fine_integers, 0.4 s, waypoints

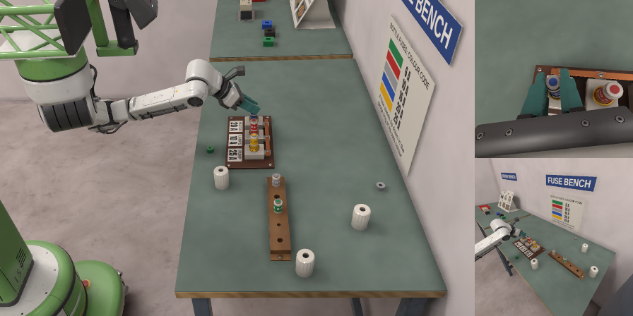R 769 339 85, 73 16 -66, 22 -98 0, 21. Base. Camera 722 -827 871, -1 76 -65, 100 -2 -4
76867,33857,8454,-27663,-3061,-12500,2068,0,0,0

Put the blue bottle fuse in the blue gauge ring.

76798,33790,7814,-27679,-3030,-12501,1081,-4,3,2
